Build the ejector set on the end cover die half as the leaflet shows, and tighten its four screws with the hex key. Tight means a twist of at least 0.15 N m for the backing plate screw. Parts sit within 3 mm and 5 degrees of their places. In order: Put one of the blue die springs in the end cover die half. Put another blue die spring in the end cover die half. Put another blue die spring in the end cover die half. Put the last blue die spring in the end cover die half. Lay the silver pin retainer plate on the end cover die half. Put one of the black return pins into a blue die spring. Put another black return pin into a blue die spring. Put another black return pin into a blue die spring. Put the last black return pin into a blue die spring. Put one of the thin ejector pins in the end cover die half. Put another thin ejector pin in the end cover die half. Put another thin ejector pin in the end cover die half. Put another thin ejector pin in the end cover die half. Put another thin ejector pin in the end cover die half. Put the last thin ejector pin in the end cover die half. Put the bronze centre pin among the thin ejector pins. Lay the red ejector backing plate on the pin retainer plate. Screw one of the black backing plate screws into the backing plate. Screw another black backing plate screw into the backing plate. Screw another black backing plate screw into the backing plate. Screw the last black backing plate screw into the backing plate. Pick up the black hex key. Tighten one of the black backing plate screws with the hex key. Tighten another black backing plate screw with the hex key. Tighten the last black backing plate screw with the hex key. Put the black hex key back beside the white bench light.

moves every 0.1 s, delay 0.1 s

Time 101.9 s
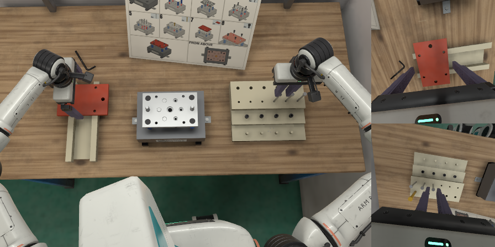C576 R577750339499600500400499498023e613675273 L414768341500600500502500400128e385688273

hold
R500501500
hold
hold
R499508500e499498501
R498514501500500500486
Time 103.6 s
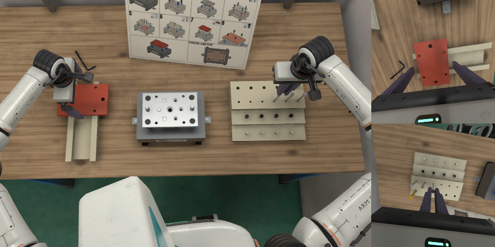C576 R577742339500600500400500498011e613672273 L414768341500600500502500400128e385688273

R473463498
R460476497
R451487496e480486518
R447491495e477488520
R446491495e474491521
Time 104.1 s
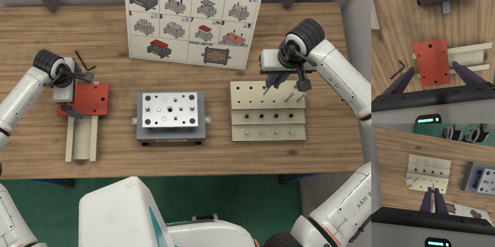C576 R555727337500600500400500498011e604665281 L414768341500600500502500400128e385688273

R447492495e472492521
R447492495e469490520
R447492495
R447492495
R447492495
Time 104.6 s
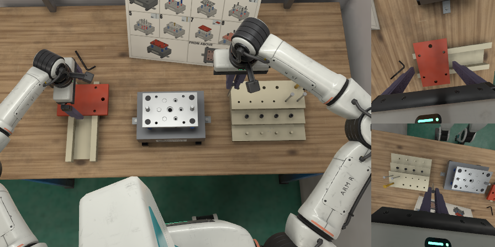C576 R528723335500600500400500498011e587660292 L414768341500600500502500400128e385688273

R447492495
R447491495
R449493496
R457501496
R468509497e473500505
